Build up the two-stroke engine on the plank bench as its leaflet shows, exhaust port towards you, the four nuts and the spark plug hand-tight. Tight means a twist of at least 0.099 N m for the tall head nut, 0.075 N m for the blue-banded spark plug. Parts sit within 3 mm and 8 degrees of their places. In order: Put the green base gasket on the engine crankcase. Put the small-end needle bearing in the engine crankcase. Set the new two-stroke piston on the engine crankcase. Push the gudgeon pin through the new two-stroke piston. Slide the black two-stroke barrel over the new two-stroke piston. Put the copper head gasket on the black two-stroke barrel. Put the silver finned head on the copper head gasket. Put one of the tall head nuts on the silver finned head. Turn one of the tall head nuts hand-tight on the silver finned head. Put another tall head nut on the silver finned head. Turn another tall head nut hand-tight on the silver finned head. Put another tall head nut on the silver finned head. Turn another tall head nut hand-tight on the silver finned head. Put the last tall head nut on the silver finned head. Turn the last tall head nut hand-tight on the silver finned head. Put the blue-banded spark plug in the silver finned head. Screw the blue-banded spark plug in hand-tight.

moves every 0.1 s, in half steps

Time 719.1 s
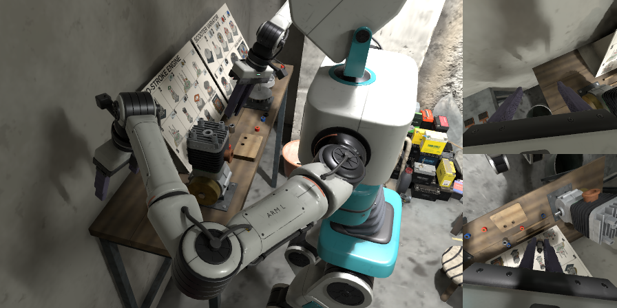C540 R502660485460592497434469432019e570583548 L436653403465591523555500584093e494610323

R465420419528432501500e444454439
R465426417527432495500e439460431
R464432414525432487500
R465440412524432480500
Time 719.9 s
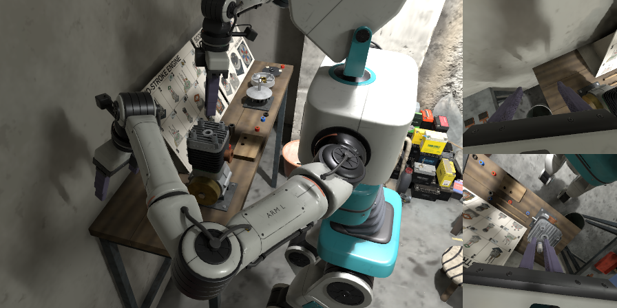C540 R489635449492600498521500402019e538577511 L436653403465591523555500584093e494610323

R492524479502482485500
R495530492501494494500
R498524499
R500516500500500500500
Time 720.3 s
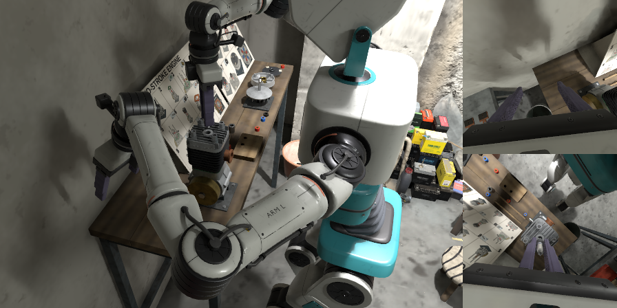C540 R488641446500600500529500404019e534581506 L436653403465591523555500584093e494610322

hold
R499502502
hold
R500500500
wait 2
R500502500
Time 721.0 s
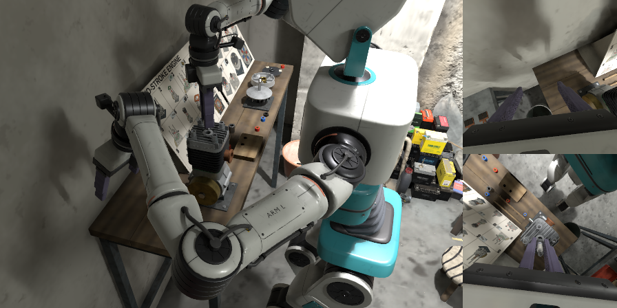C540 R488642446500600500529500404019e533581506 L436653403465591523555500584093e494610322

R500506500
R500510500
R500512500
R500512500e501498498
